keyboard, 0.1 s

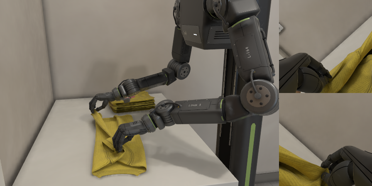R -215 411 1120, -51 85 -9, -84 -52 -14, 0, tips 11 42 100, 20 48 105, 3 51 106, -10 44 102, -23 46 92. L -77 421 795, -43 90 -7, 89 44 15, 0, tips 13 -49 99, 19 -49 106, 3 -46 105, -11 -41 102, -24 -43 92. Base. Camera 464, -1 28 96, 100 2 0

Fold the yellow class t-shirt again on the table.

R> a4 f1 s1
